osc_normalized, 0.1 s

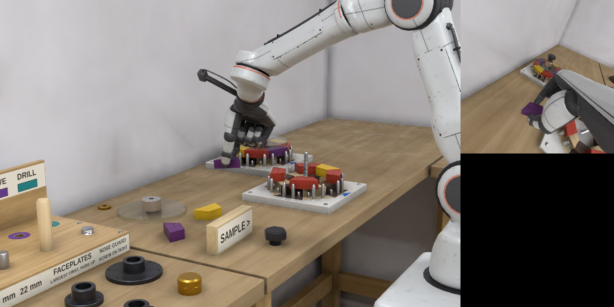R 701 -178 93, 32 5 -95, 23 -97 3, 15, tips 21 40 176, 21 90 178, 10 63 89, -14 59 80, -31 59 73. Base. Camera -227 1308 503, 52 -83 -22, -85 -53 -1

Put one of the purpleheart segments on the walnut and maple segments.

[-0.113, -0.012, 0.041, 0.023, 0.021, 0.130, 1.00, 0.000, 0.000, 0.000, 0.000, 0.000, 0.000, 0.000, 0.000, 0.000, 0.000, 0.000, 0.000, 0.000, 0.000, 0.000, 0.000, 0.000, 0.000]
